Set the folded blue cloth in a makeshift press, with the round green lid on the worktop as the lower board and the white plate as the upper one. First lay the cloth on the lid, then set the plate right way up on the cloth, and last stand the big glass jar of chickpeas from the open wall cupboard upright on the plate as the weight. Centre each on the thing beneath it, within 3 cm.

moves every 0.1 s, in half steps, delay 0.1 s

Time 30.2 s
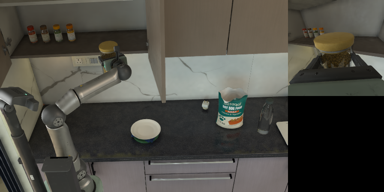C538 R449718611463515592593500538092e397722508

R552592500
R549592503500504500500
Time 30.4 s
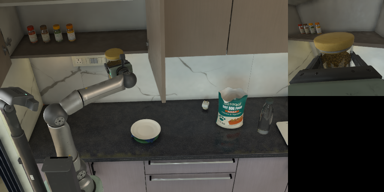C538 R455729611465515592593500536092e399722510

R548594507500506500500
R545594510501506502500
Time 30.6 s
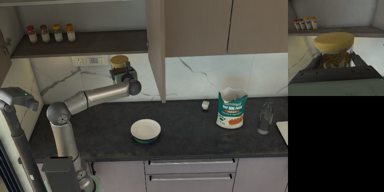C538 R459737611466515593594499535092e401722512

R542594512499506502500
R542596512500506500500
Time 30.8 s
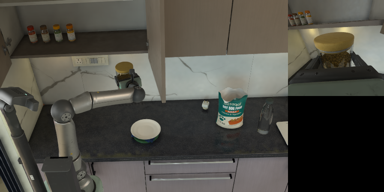C538 R464748612468514594595500533092e405722515

R540596513500504500500
R538596514
